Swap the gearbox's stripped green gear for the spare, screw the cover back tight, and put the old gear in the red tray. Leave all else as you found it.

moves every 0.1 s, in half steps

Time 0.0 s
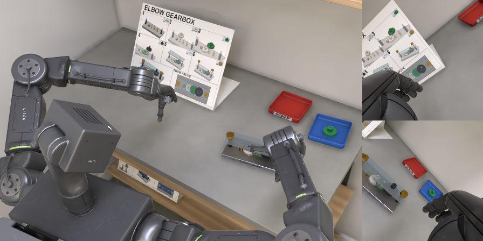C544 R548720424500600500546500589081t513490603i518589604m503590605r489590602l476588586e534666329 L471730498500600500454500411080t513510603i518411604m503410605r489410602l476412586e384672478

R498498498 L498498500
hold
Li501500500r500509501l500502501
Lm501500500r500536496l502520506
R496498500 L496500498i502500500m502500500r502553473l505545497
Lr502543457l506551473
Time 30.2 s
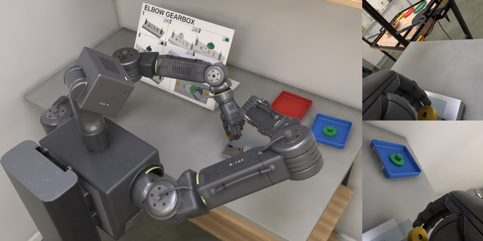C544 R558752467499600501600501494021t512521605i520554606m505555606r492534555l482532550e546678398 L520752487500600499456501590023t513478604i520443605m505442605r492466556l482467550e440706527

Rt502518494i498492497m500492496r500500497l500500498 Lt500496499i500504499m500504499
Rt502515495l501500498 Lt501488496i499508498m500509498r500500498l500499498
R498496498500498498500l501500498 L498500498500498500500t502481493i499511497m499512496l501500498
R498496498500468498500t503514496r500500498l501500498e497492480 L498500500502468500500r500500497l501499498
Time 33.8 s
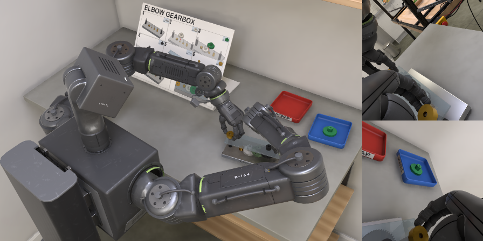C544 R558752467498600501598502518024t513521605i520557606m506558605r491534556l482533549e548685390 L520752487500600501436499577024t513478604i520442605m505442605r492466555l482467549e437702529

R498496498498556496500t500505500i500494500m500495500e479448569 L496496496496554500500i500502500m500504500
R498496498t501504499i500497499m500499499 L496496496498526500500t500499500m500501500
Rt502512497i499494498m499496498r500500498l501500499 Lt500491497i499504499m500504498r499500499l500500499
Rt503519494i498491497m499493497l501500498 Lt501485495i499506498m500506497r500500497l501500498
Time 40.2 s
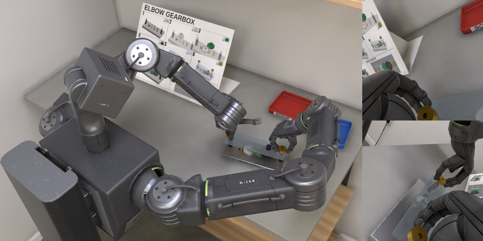C544 R558752467499600500412499548022t512522605i521557605m506556605r492534548l482534543e551699391 L520752487500600500502500400022t512479604i520444605m505444605r492466548l482466544e459671490

R498498500498594498500t501499500i500503500m500503500 L496500498500594500500i500497500m500497500e459534606
R496498500500616498500t501498500 L498498500500614500500t500501500i500499500m500498500e444544623
R496496500502626500500 L496498500500624498500
R496496500504626500500t500498500r500500503l501499503e482474433 L498498500498624498500t500501500r500500502l501500503
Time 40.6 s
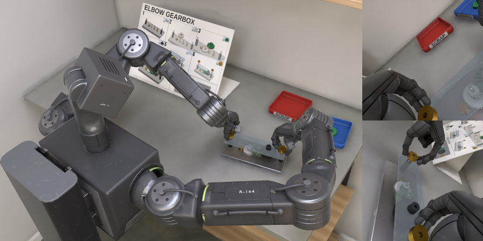C544 R558752467501600498459502591027t513520605i521560605m506559605r492534548l482534543e549696377 L520752487499600500442500419026t512480604i520441605m505442605r492466548l482466544e450676509

R496496500504620500500e485476453 L496498498498622498500t500501500i500499500m500499500
R494496500504618500500i499500500r500501505e492494473 L496498500498620500500r500500504l500501503
R494496502502622500500r500500504l500500504 L496498500498622500500r500500503l500501503
R498496502502624498500 L498498502498624498500r500500503l500501503
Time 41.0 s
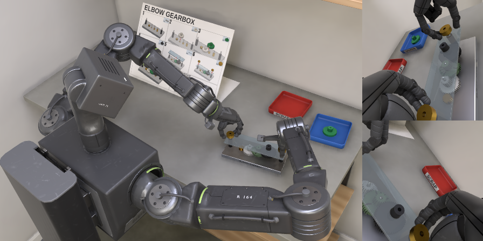C544 R558752466499600498523502597028t513519605i520560605m506560605r492534552l482533546e547694371 L520752486498600500404499472027t512481604i520441605m505441605r492466551l482467547e439679521

R500494504502620496500r500500502 L500498502498620498500
R498496502502616496500l500500501 L500496502498616496500r500500502
R498496502502618498500r500500501l500500501e506462593 L500498500496618498500
R498496502500620498500t500503500i500498500m500497500r500500501e497440612 L500498500496618498500t500498500i500502500m500502500r500500502
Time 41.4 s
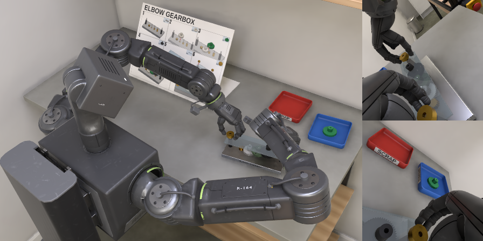C544 R558752466498600500588502548028t513519605i520560605m506560605r492534555l482533549e549691381 L520752487499600502415498552027t512481604i520440605m505441605r492466554l482468550e435692528

R498496502498604498500t500505500i500496500m500495500e484428613 L498498500494604498500t500496500i500504500m500504500
R498496500498582496500t500505500i500496500m500495500e475430599 L496498498494582498500t500496500
R498494498498550496500t500505500i500495500m500494500 L496498496496550500500t500496500i500504500m500504500
Rt500499500i500497500m500500499 Lt500501500i499500500m500499500
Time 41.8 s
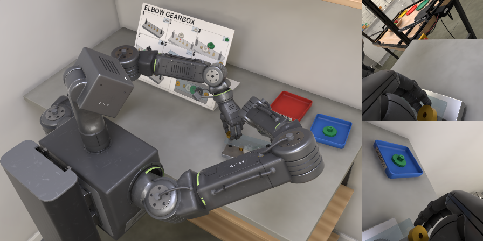C544 R558752467499600501600501496022t512522605i520556605m506555606r492534555l482533550e546679397 L520752487500600499454501589021t513478604i520444605m505444605r492466556l482468550e440704527

Rt502509498i500497499m499496498 Lt501493498i499502499m500503499r500500499
Rt502517495i499494498m499493497r500500498l500500498 Lt501484495i499506498m500506497r500500497l501499498
Rt503523492i498491497m499490496l501500498 Lt501482495i499507498m500507497
R498498500500492500500r500500497e496490502 L498498500502492500500t501485496m500506498
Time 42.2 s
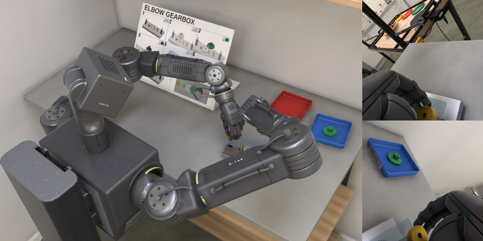C544 R558752467500600500600500493019t512524604i520555605m505555605r492534554l482533548e545679398 L520752487500600499456501590019t513477604i520445604m505445604r492466553l482467548e440704527

R498498500500456500500i499490497m500490496l501500498e498490472 L498498500502456500500t501488497i499505499m500505499r500500498l500500498
R498498500500416500500r500500498e509516428 L498498500502416500500r500500498
R496498500500392500500r500500498l500500498e519558395 L498498500500392498500r500500498l500500498
R498498500502388500500r500500498l500500498e520586387 L498498498500388498500t501485495i499507498m500507497r500500498l500500498
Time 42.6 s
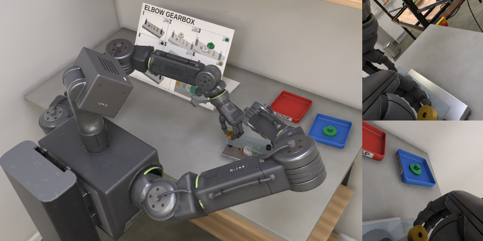C544 R558752466499600499594501534018t513524604i521555605m505555605r492534551l483533546e547681388 L520752487499600501424499565019t513476604i520445605m505445605r492466551l482467546e435696529

R498498500502390500500e509582400 L498498500498390498500t501483494i499508498m500507497r500500498e500388468
R498498500502390500500i498489497r500500498l500500498e501568420 L498498500498392500500t502481494m500507497r500500498l500499498e512430469
R498498500502388500500 L498498500498388500500r500499498
R496498500502382500500 L498498502500382498500m500508497
